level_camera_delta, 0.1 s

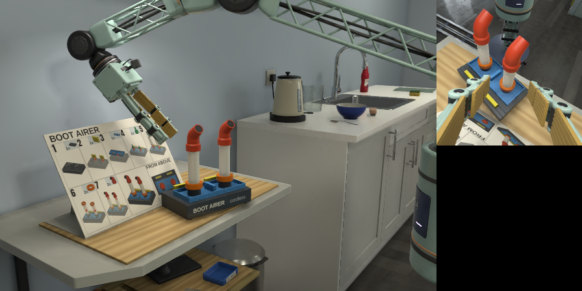R -160 270 1273, 66 74 -15, -21 0 -98, 75. Base. Camera 518, 0 24 97, 100 0 0

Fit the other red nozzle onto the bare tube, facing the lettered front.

R498499500500500501499 B500500500
